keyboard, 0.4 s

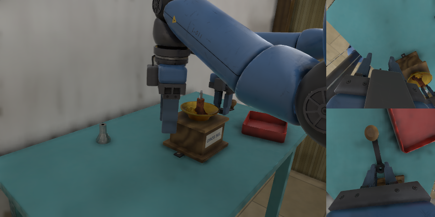R 218 318 847, 0 100 0, 75 0 -66, 24. L 21 218 498, 0 100 0, -6 0 100, 50. Base. Camera 391, 2 36 93, 100 -5 0

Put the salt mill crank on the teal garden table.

R> d4 f34 w5 x24
